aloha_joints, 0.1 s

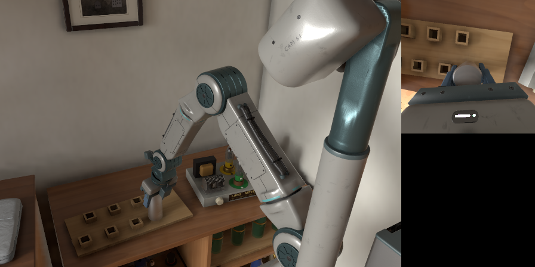R joints -11 43 1 108 -1 8 0, 614 115 80, 34 7 -94, 22 -98 0, 50. Torso joints 496. Base. Camera -322 501 921, 74 -44 -50, -50 -87 3
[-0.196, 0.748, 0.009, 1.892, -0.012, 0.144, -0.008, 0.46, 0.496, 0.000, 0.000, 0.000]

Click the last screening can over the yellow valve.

[-0.197, 0.736, 0.009, 1.894, -0.012, 0.156, -0.007, 0.37, 0.496, 0.000, 0.000, 0.000]
